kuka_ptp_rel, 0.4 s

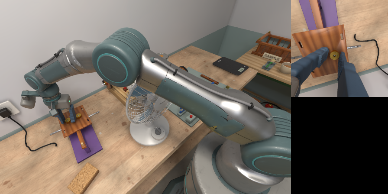R joints -21 60 57 3 57 60, 723 283 110, 7 8 -99, 65 75 11, 32. Torso joints 273. Base. Camera 134 323 658, 49 -52 -70, -75 -66 -4

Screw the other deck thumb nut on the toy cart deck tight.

PTP_REL {A1 0.61, A2 2.08, A3 -3.30, A4 2.91, A5 5.35, A6 -42.37}
